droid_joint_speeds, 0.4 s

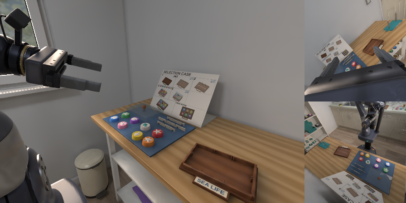R joints -88 -22 126 -68 102 -55, 264 82 339, 89 -33 -31, -41 -88 -25, 110. Torso joints 499. Base. Camera 142 -275 388, 61 72 -33, 75 -66 -3

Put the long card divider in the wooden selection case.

[0.14, 0.08, -0.08, 0.13, -0.05, 0.22, 0.36, 0.000, 0.000, 0.000, 0.000]
